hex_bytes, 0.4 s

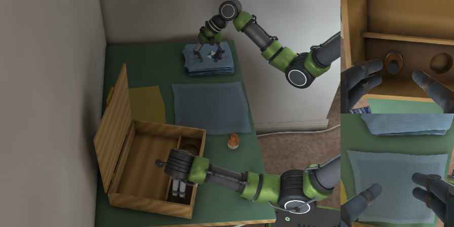R 137 1178 1341, 0 100 0, 99 0 16, 41, tips 0 -30 146, 12 29 147, -12 29 147. L 18 1260 797, -3 100 1, 20 0 98, 41, tips 0 30 145, 12 -28 146, -12 -29 146. Base. Camera 1349, -1 75 66, 100 1 0

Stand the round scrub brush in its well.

800800800800800800AC080080080080080080080080080062DB4873B8177CD872ABB800800800800800800800800800800800800
